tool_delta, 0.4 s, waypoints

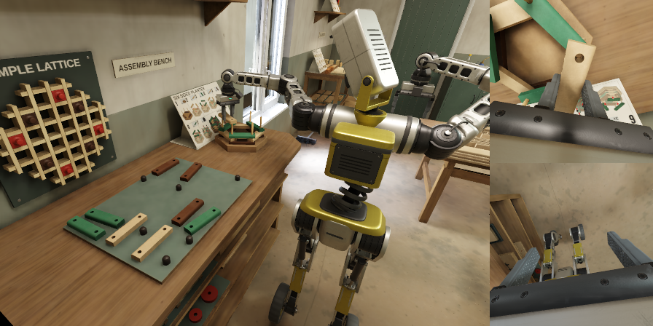R 713 337 1079, 0 100 0, 89 0 -46, 110. L -73 467 1303, 0 100 0, -85 0 -53, 35. Base. Camera 632, 2 49 87, 100 -3 0

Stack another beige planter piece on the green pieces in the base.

R500500500 L500500508500500500491
